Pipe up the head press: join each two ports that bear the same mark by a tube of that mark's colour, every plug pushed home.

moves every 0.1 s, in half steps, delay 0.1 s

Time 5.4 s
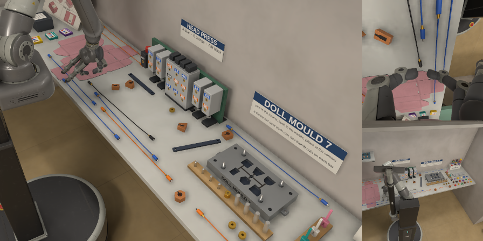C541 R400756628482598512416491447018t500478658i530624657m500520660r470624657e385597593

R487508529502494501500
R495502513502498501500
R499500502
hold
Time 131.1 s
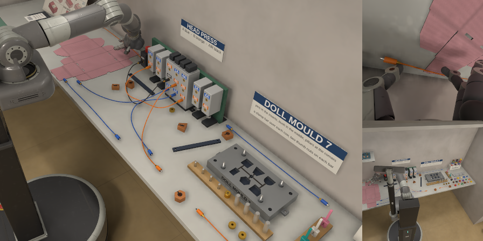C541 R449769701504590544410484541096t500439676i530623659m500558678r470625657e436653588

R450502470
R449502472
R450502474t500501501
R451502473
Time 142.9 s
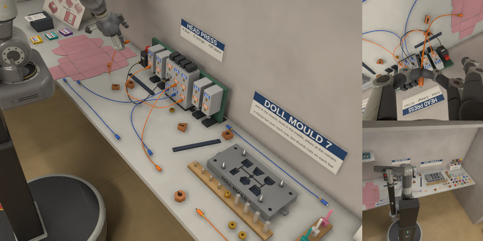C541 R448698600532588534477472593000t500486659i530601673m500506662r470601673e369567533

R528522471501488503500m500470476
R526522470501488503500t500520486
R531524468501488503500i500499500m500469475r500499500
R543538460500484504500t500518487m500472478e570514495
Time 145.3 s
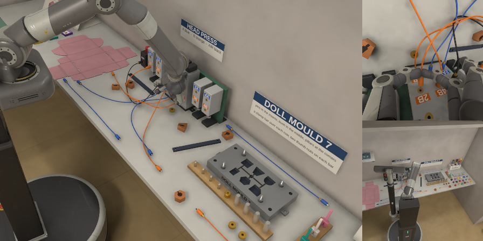C541 R505753585498591541440466573000t500486659i530598675m500506662r470598675e445615535

Ri500521487r500521487
Ri500520486r500520486
Ri500515488r500514489
Ri500510492
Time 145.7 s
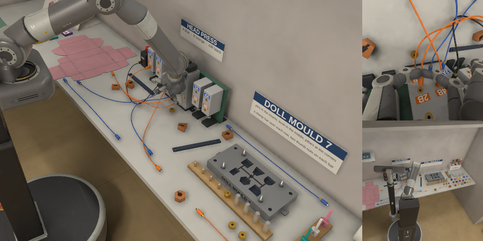C541 R505753585498591541440466573000t500486659i530620660m500506662r470622660e445615535

hold
hold
hold
hold
R509500508500502500500
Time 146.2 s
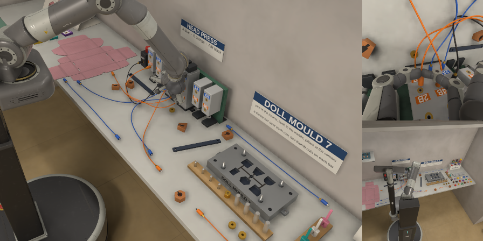C541 R505753585498591541440466573000t500486659i530626655m500506662r470626656e445615535

R517502516500504500500
R515504515
R509502508
R508498506
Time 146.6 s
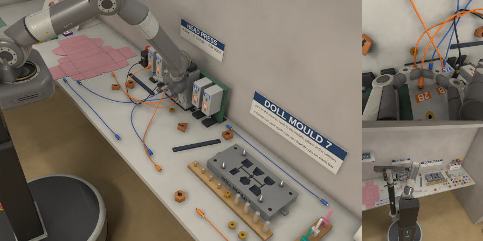C541 R508753587498591541442466574000t500486659i530626655m500506662r470626656e446617537

R508496506
R507494505
R506488502
R506484501
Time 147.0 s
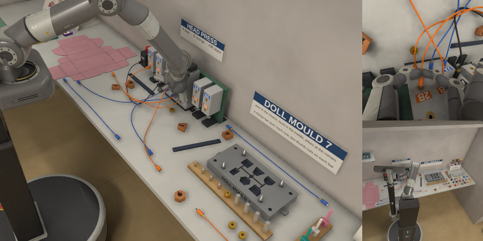C541 R508753588498591541442466574000t500486659i530626655m500506662r470626656e446617537

R507484499
R509484499
R509482499
R511480500
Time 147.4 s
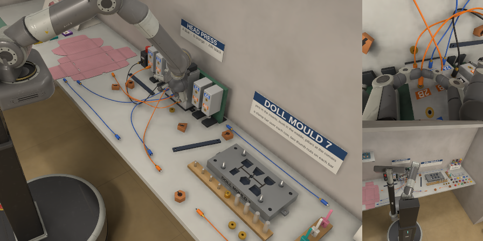C541 R508751587498591541442466574000t500486660i530626655m500506662r470626656e445616537

R513482501
R516486504
R518488508
R518490510
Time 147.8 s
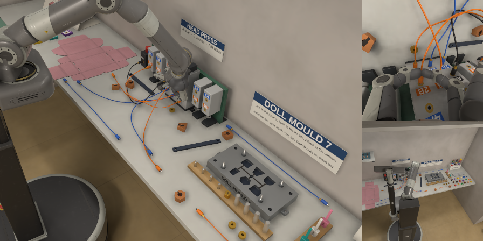C541 R509750586497591541442465574000t500486660i530626655m500506663r470626656e445616537

R521490513
R522490514
R523490516
R525490517
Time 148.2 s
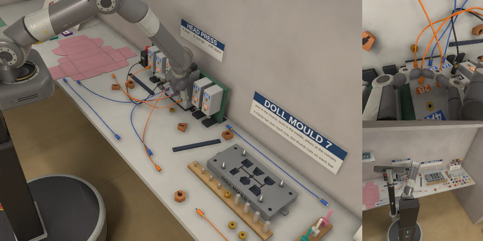C541 R510749587497591541442466574000t500486660i530626655m500507663r470626656e445617537

R522490516r500500499
Rr500502497
Rr500501498
Rr500502498
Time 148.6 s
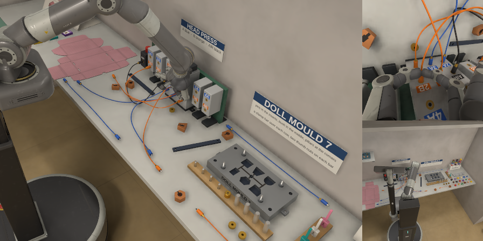C541 R510749587497591541441466573000t500486660i530626655m500507663r470626655e446617537

Rr500503497
Rm500483489r500499502
hold
R523492518
hold
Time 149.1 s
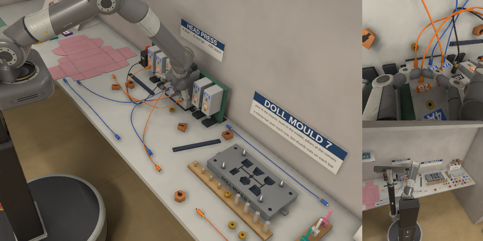C541 R510749587497591541441466573000t500486660i530626655m500507663r470626656e446617537

hold
R511494509
R502496501
R500496500
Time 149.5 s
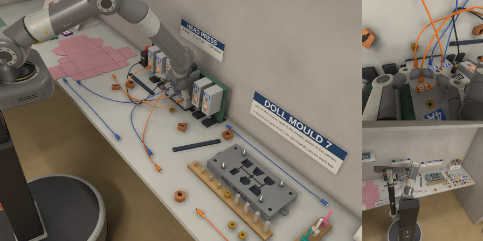C541 R510749587498591541441466573000t500486660i530626655m500507663r470626656e445616536

R498496499
Rr500503496
Rr500505495
Rr500505494
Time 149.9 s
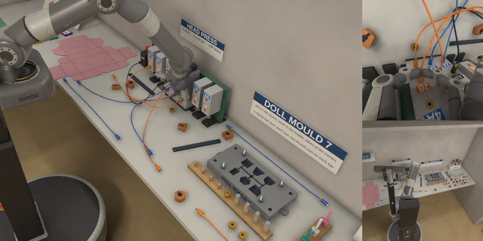C541 R510749587498591541441466573000t500486660i530626655m500507663r470625656e445616536

Rr500506494
Rt500503498i500498501m500503497r500501499
Rt500493498m500513496
Rt500490498i500499501m500517495r500499501
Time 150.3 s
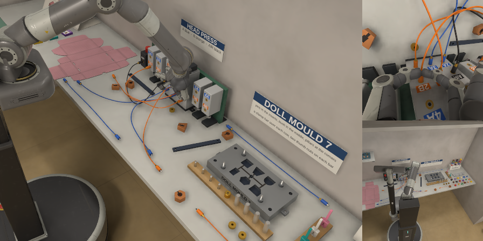C541 R510749587498591541441466573000t500486660i530625657m500509662r470628654e445616536

Rt500488498r500498502
Rt500494499m500505501r500497502
Rt500499500
Rm500497502r500497502
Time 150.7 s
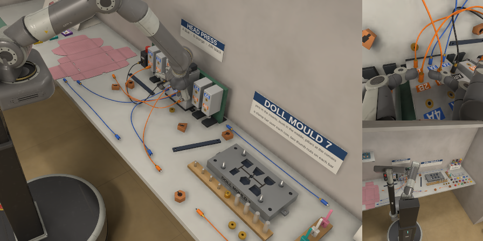C541 R510749587499591541441466573023t500476658i530625657m500523659r470626656e445615536

Rr500496503
Rt500501500m500499500r500499501
R500494496r500499501
R496484490
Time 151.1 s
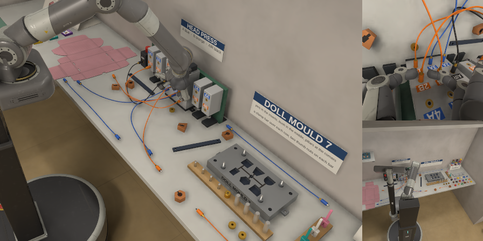C541 R510748586499591541441466573020t500477658i530625657m500520660r470624657e445615536

R488478482r500499501e486478498
R480478476r500500501
R470476472r500501500
R461476470499498502500
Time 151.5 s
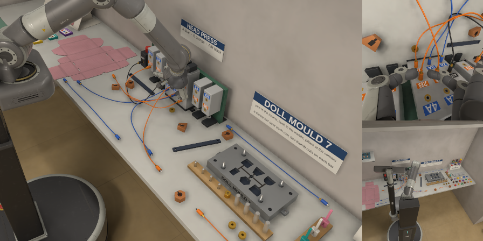C541 R506743582499591541442466574019t500478658i530625657m500520660r470625657e441609534

R447478482498492499500
R436484497496486498500
R431490519496480498500
R434498533496478498500
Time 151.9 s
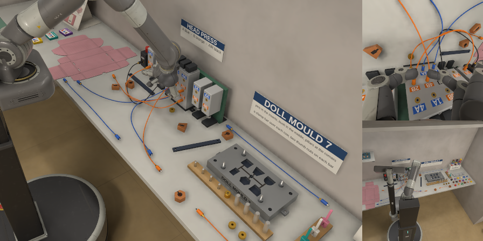C541 R492740581496592539434468568019t500478658i530625657m500520660r470625657e435601532

R437504547494476498500
R442508556494474498500
R441510562494472498500
R440510559495472496500e488494545
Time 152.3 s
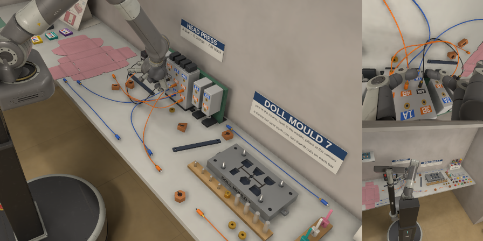C541 R479741592491593535421472555019t500478658i530625657m500520660r470625657e432599539

R440508559497472497500e486494544
R440508559497474497500
R442508560496474494500
R442508560496472494500
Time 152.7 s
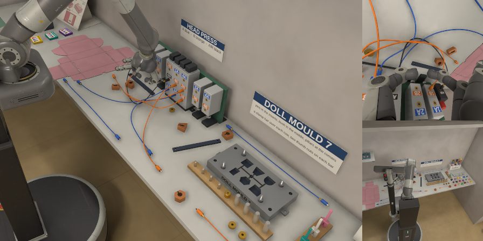C541 R466743605488595530411477538019t500478658i530625657m500520660r470625657e429598548

R439508561498472495500
R440510559498472495500
R440510559498474495500
R440510559498474495500
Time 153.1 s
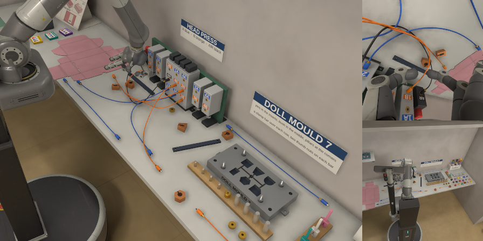C541 R452745618487596525404481519019t500478658i530625657m500520660r470625657e425598558

R440510559498474495500e478504552
R440510559500472496500e475504553
R440510559501472494500e474506550
R441512557501474494500
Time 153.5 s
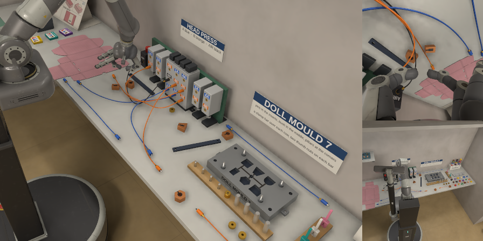C541 R439748631486597521401486498019t500478658i530625657m500520660r470625657e420599569

R442516554501476494500
R447522549500478496500
R452526542500480496500
R457526534500482496500
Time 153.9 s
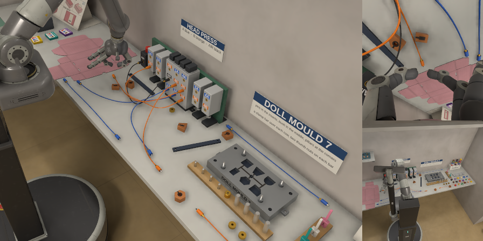C541 R427753642486597519402490481019t500478658i530625657m500520660r470625657e416603579

R468524525502486496500
R475522518501490498500
R487512510501494498500
R497502503
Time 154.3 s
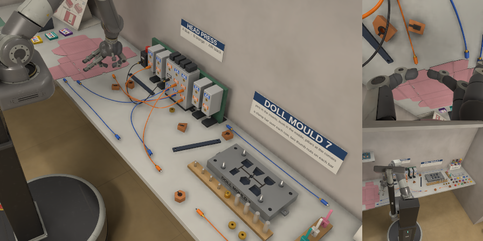C541 R422757647487598518404492473019t500478658i530625657m500520660r470625657e414606584

hold
hold
R505534498501498503500
R510568496
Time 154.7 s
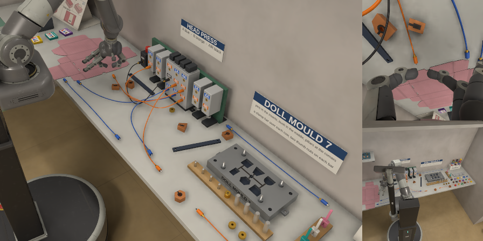C541 R422759646486597518404492472019t500478658i530625657m500520660r470625657e416608585

R520574500
R522562505
R517546507
R510534507
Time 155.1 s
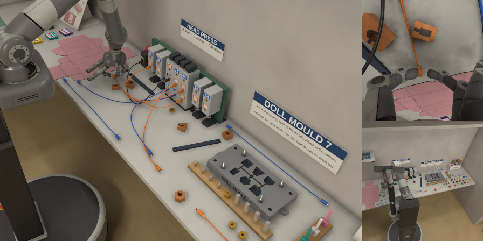C541 R426774647485597518405491472019t500478658i530625657m500520660r470625657e423620588

R506522502
R502512501
hold
hold
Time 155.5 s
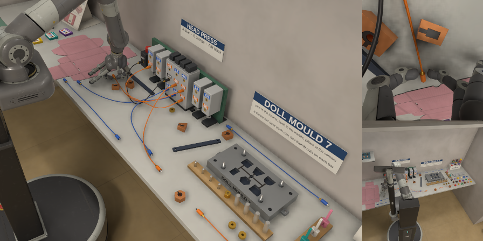C541 R427776648486597518404491472018t500479656i530625657m500520660r470625657e424623589

Rt500502502m500496500
Rt500503502m500495500
Rm500495500
Rt500503501m500495500
Rt500503501m500495500
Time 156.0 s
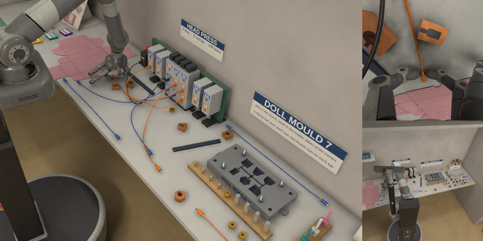C541 R427776648486597518404492472011t500482657i530625657m500516660r470625657e424622589

Rm500495500
Rt500503501m500495500
Rt500502499i500499501m500494497
Rt500510493i500496503m500481487r500496503
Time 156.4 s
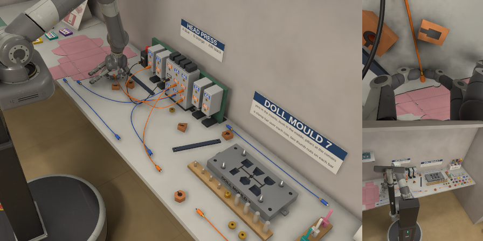C541 R427776648486597518404492472005t500483658i530625657m500512661r470625657e424622589

Rt500518488i500493506m500471477r500493506
Rt500521486i500492507m500468474r500492507
Rt500519489i500492506m500473480r500492506
R498502499t500516492i500492506m500476484r500492506
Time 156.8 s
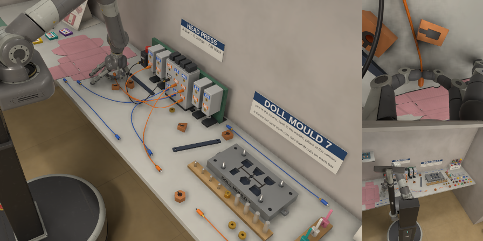C541 R427777648486597518404491472000t500486655i530618663m500507657r470618663e424623589

Rt500514493i500492506m500478486r500493505
Rt500512494i500492505m500480488r500493505
Rt500511495i500495504m500483490r500495503
R498500499t500509496i500498501m500486493r500499500
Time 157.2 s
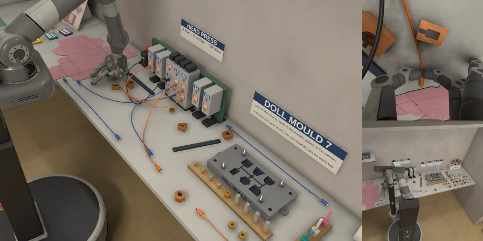C541 R427776648485597518404491472000t500486657i530613666m500508658r470609669e424623589

R494486498500502500500t500507497i500498501m500489495r500502498
R489466495500508500500t500506497i500503498m500491495r500502498
R484444491502522501500t500504498i500507495m500494497r500503498
R482428486501538503500t500503499i500510493m500495498r500503498
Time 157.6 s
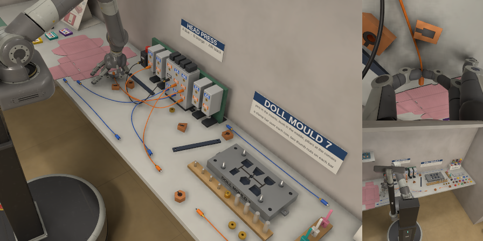C541 R425771647486597519403490477000t500486657i530609669m500508660r470609668e421616587

R489422485500550504500m500494497
R497422486500556504500t500504498
R510426481502558505500t500505498m500492496
R521434470502558505500t500505497m500492495
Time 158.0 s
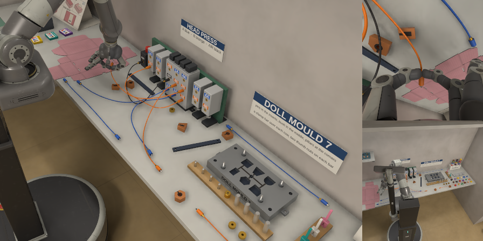C541 R424754644492597524402488515000t500486658i530616664m500508660r470612667e412600580

R543452449503556503500t500506497m500491495
R564474432501550503500m500490494r500501499
R577492420501542503500t500507497m500489494
R583504418503536503500t500507496m500489493
